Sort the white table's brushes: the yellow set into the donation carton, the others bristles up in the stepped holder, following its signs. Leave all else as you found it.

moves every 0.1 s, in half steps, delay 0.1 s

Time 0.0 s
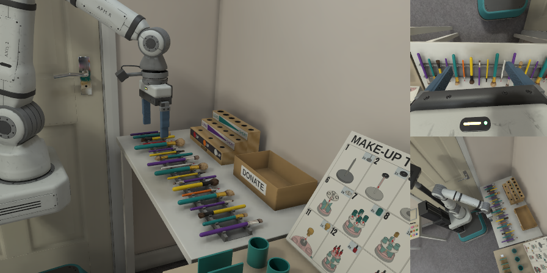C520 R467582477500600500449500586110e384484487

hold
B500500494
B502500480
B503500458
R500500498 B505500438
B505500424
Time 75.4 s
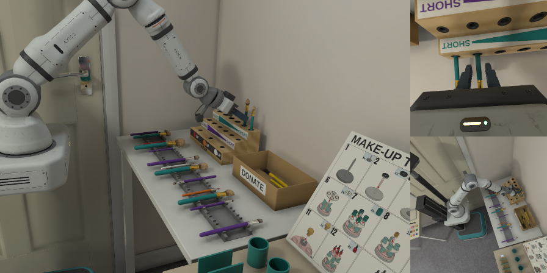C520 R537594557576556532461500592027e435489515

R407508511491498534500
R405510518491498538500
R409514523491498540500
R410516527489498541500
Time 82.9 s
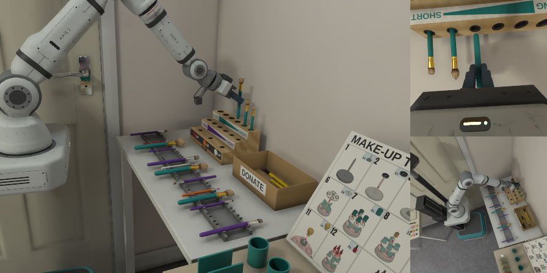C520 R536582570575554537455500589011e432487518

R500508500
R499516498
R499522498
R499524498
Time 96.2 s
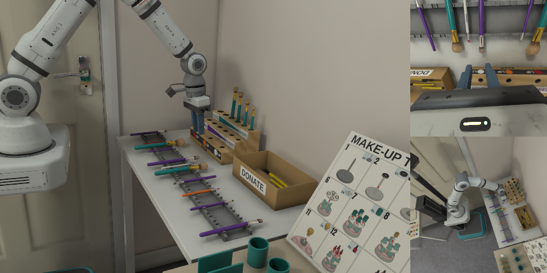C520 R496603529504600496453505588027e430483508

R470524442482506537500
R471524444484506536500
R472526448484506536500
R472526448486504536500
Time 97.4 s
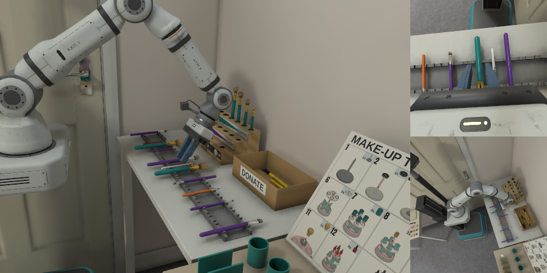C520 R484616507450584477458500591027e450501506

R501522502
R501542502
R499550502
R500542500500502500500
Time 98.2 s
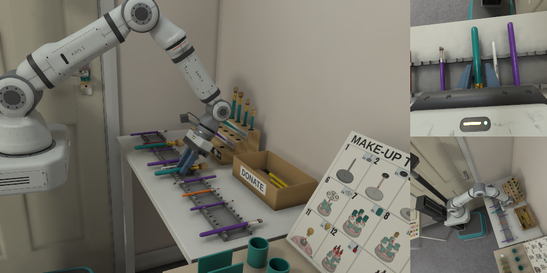C520 R484627507450584477459500591027e454507507

hold
R500500500
hold
hold
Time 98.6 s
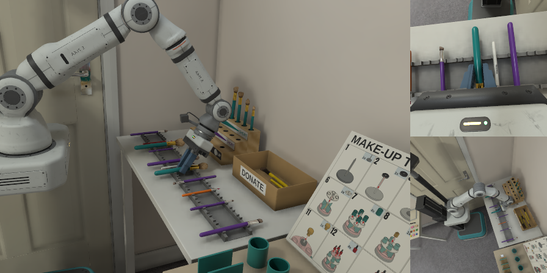C520 R484626507450584477459500591014e454507507

hold
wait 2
R498480501
R499460502501500498500
R504438513503498491500
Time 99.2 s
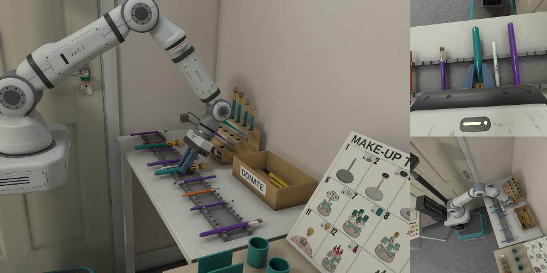C520 R484624507450584477458500591014e452504507

R510430526506496484500
R517430543509494474500
R520440551512492469500
R523448556515492466500
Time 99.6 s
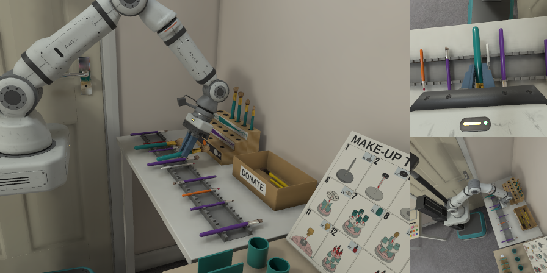C520 R486611513463591480456502590014e441492508

R524454558514494464500
R524458560514494464500
R525462561517492466500
R525464563517492466500
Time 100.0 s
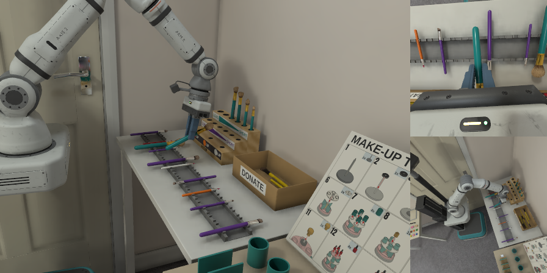C520 R491602525488599488452505588014e430483509

R525464563519494467500
R526464565519494467500
R528466565519494467500
R529468568519496467500
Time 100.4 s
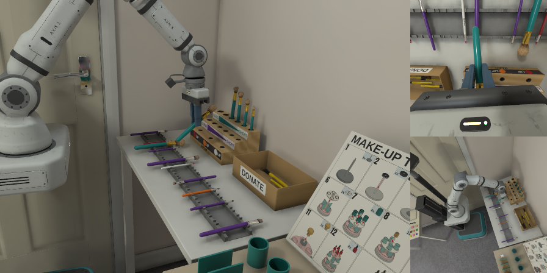C520 R497595538512599501449505586014e422478510

R530468570521496466500
R532468572522494468500
R532470572522494468500
R533472574522496468500
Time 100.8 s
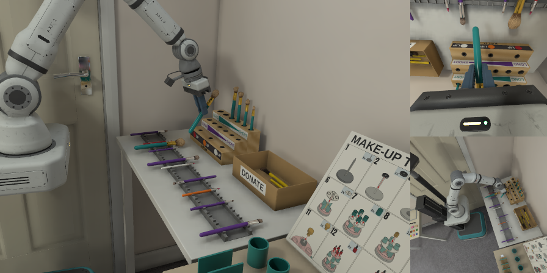C520 R503588553534593515447505585014e418476511

R534472577524496468500
R536470579524496470500
R539472580524496470500
R544474583524496470500
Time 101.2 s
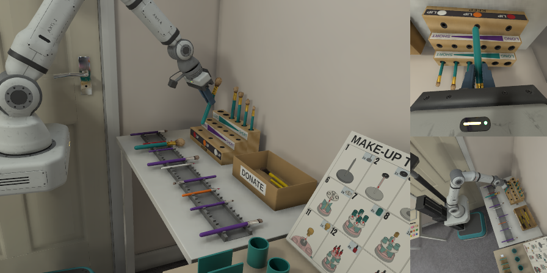C520 R511582569553579530446503584014e418477515

R546478584524496470500
R547482580523498472500
R547488572520498477500
R542494554514498483500
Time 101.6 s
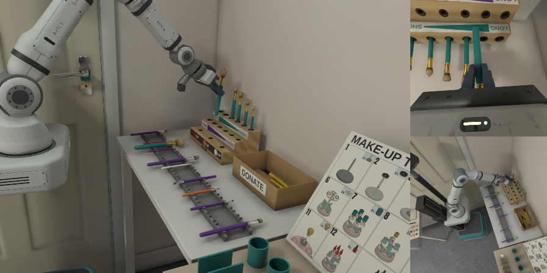C520 R520578585566561543445501583014e423483522

R534500536509498489500
R518500518
R506500506
hold
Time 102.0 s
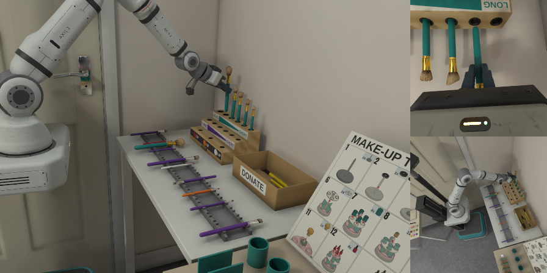C520 R526578592569554547444500583014e427486525

hold
R499508498
R499516498
R499522498
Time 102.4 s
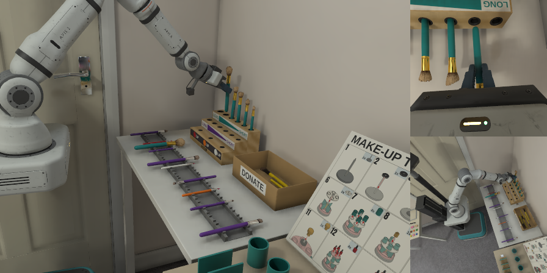C520 R526579592569554547444500583014e427487525

R499524498
R499532498
R500538500
R500540500
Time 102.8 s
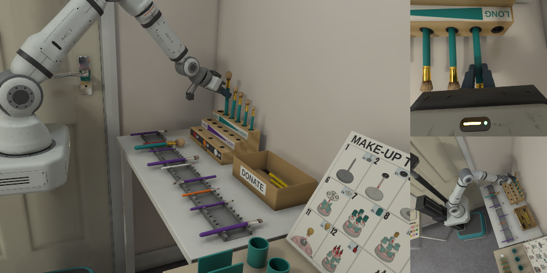C520 R526585591569554547444500583014e430490527

R498536501
R498522501
R500510500
R499500498
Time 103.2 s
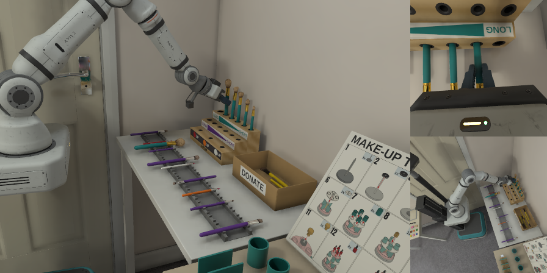C520 R526591592570554547444500583014e432492528

R499500498
R500500500500500500512
R500500500
hold
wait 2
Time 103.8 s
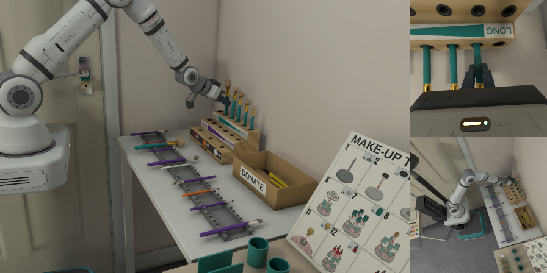C520 R526591591570554547444500583015e432492528

hold
hold
hold
hold
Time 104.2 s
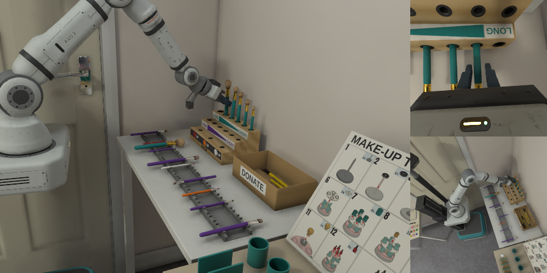C520 R526591591570554547444500583026e432492528

hold
R484490490
R468482478499500502500
R448484468493502512500
R434496461488502522500
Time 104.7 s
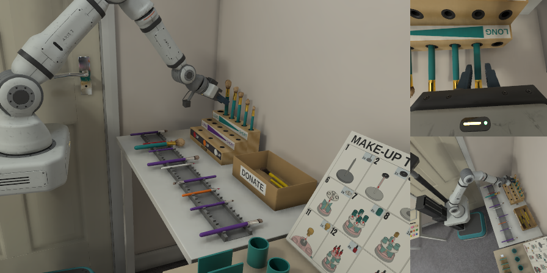C520 R520589588568557546444500583026e428488525

R430508461484502530500
R430516463481502535500
R433520466480502537500
R434522468479502536500
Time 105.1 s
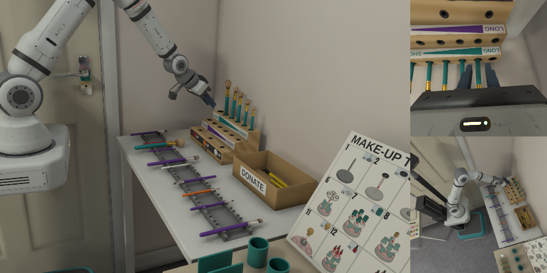C520 R506591580553576537446497584026e421481521

R436522467479504536500
R440522468479504536500
R443524471482504537500
R444524473482504537500
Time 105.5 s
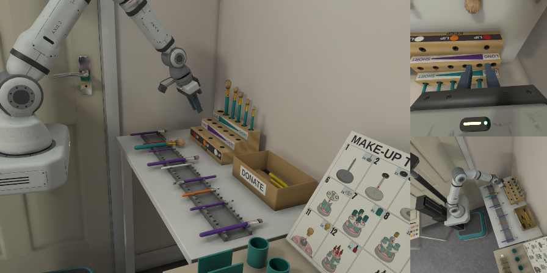C520 R493596574533591524449495586026e419479520

R446524473479504536500
R446524474479502536500
R448526474479502536500
R451524475479504536500
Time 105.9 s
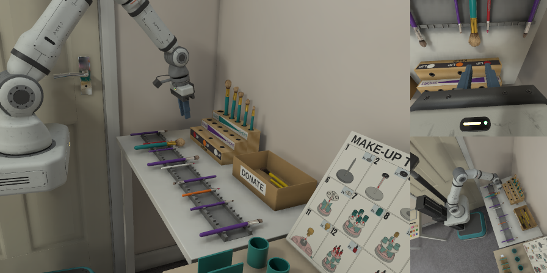C520 R482601568509599511452495588026e421481522

R451524475479504536500
R451526477481502535500
R453526477481502535500
R456526478479502534500
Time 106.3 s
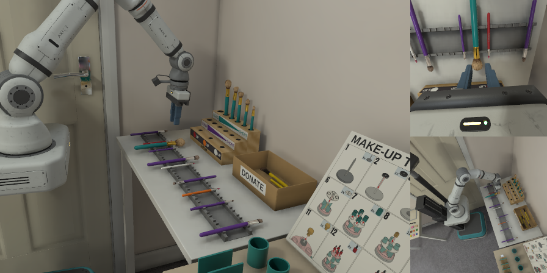C520 R472606564484599497455495589026e425486526

R456526478477502534500
R458528479479502534500
R463528482481502533500
R468528485483502528500
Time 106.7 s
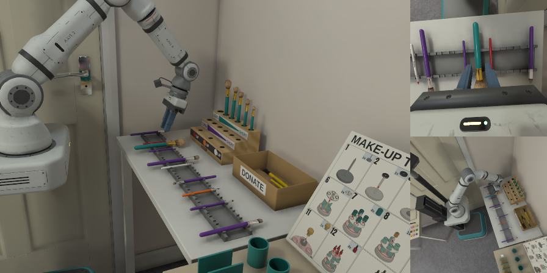C520 R464612559461591483457498590026e432494531

R476526489487502521500
R483524493490500516500
R493514496
R498506499
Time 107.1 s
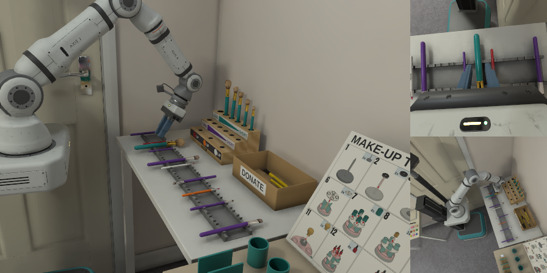C520 R460616558451584477458500591026e436501534

hold
hold
R502522501
R502542501500502500500
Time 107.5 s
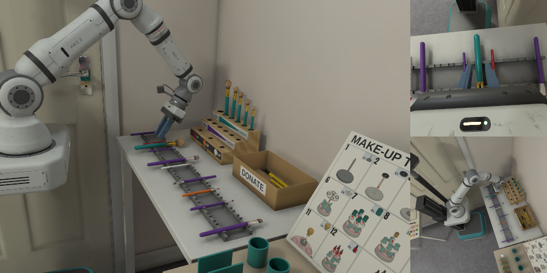C520 R460618558451584477458500591026e437501534

R502550501
R502542501
R500526500
hold
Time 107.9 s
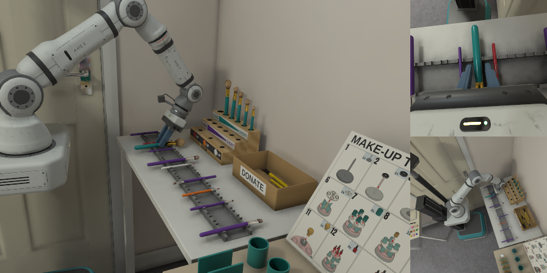C520 R461626558450584477458500591026e440507537

hold
R500500500500500500474
R500500500
hold
hold
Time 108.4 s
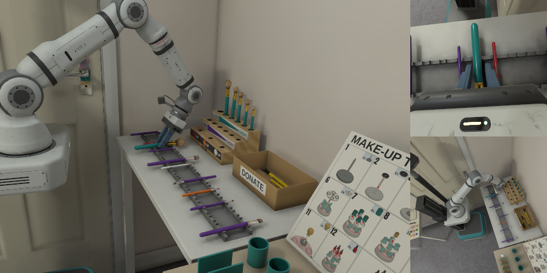C520 R461626558450584477458500591019e440507537

hold
hold
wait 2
R500480500
R501460502
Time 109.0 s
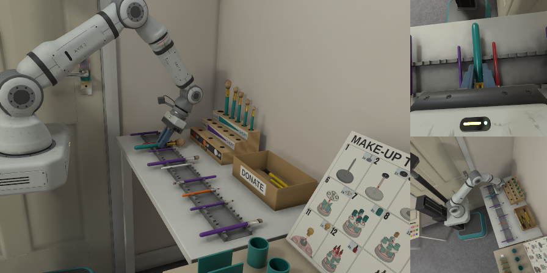C520 R461626558450584477458500591015e440506536

R508438506504498493500
R516430512510498484500
R527430519516498476500
R532438524518496471500
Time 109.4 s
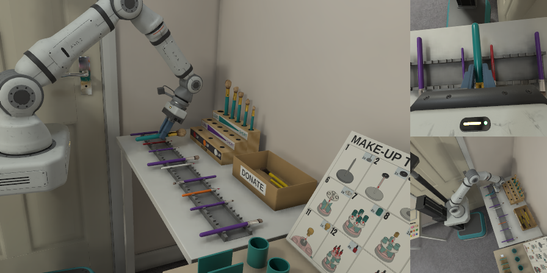C520 R463614560457588481458499591015e433496532

R535448527520496469500
R535454527519496467500
R537458526521496466500
R538460528521496466500
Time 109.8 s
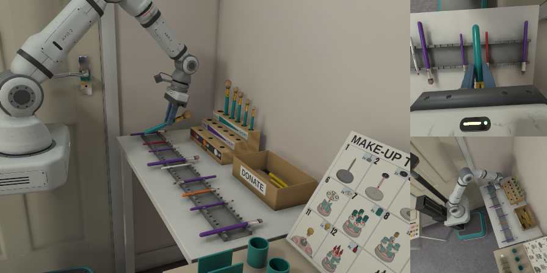C520 R470603565478597493455497589015e425486527

R540462530520496469500
R541462531520496469500
R543464533521496466500
R543464533521496466500
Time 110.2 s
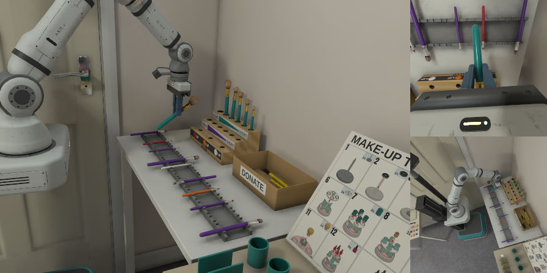C520 R479596571501600507451495587015e418480523

R543466533519494467500
R546468534520494469500
R548468535520496469500
R550468535519496467500
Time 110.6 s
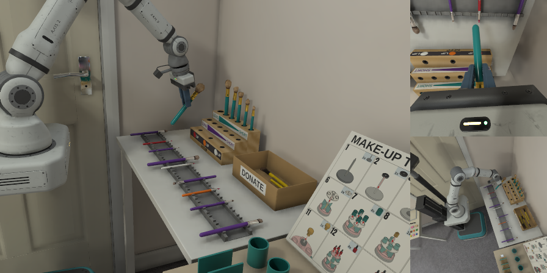C520 R488589578523595521447494584015e415478521

R551468537519496467500
R551468539521496466500
R555468542521496466500
R555470544519494467500
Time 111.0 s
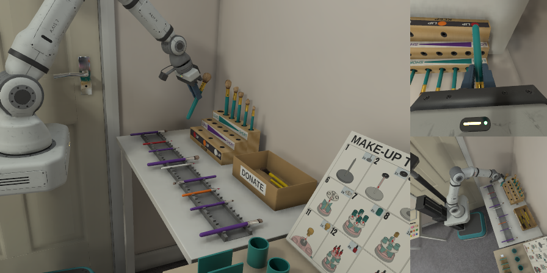C520 R499583586544583534443496582015e415478521

R558472547519494467500
R562476546519496467500
R562480546518498469500
R560486545515498474500
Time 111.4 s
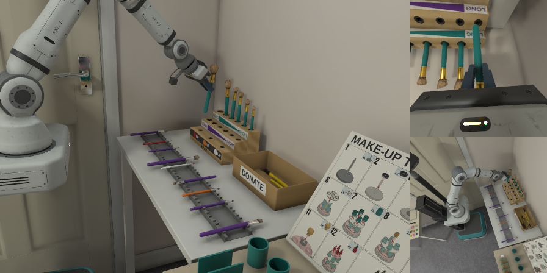C520 R511577595559566546440499580015e420482525

R551492539513498481500
R538498530509498489500
R522500516
hold
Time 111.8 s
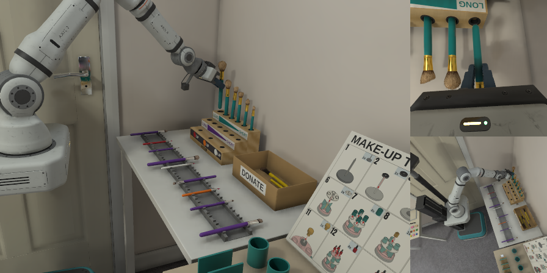C520 R521576603566555551439500579015e425487528

hold
hold
R499504498497500503500
R499506496494500506500
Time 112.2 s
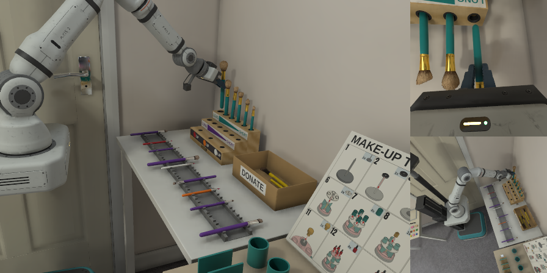C520 R521576603566555551439500579015e425487528

R499508496494500506500
R498512499
R500518500
R500524500
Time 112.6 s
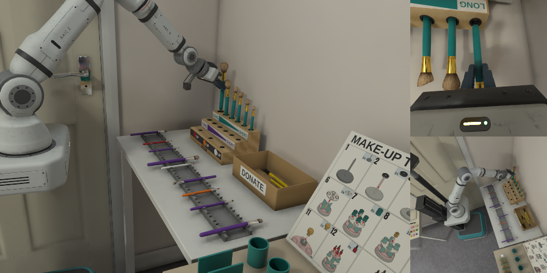C520 R521578602564559549439500579015e425488529

R500530500
R498536501
R498540501
R499538498
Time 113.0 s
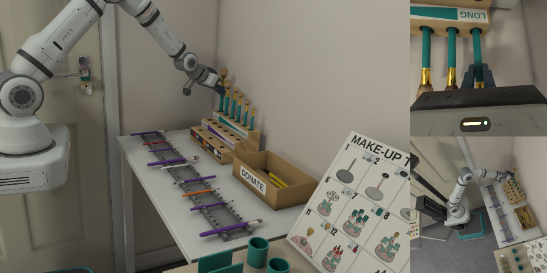C520 R521585602564559549439500579015e428491531

R499522498
hold
hold
R500500500500500500511
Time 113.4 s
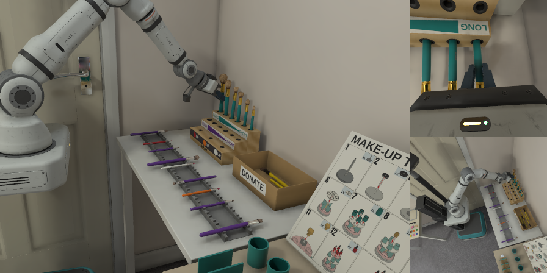C520 R521589602564559549439500579015e429492532

hold
R500500500
hold
hold
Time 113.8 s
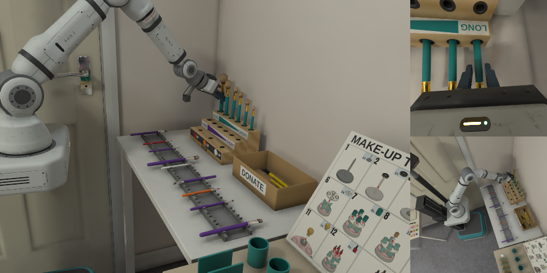C520 R521589602564559550439500579026e429492532

hold
hold
hold
R486488490
R472480477499500502500
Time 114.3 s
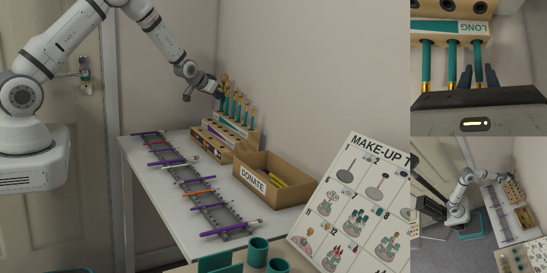C520 R520589602564559549439500579026e428491531

R455482461493502511500
R443498450487504521500
R439510445483504528500
R441518445480504531500
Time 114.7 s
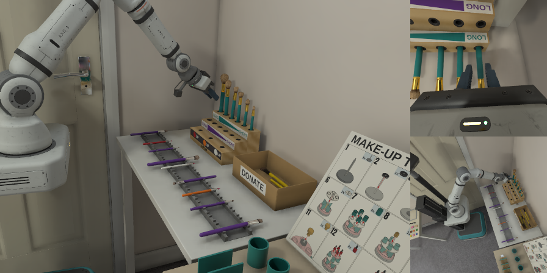C520 R509587593557570544440499580026e422484526

R446522445479504534500
R448524447477504534500
R449526449477506534500
R452526452478506532500
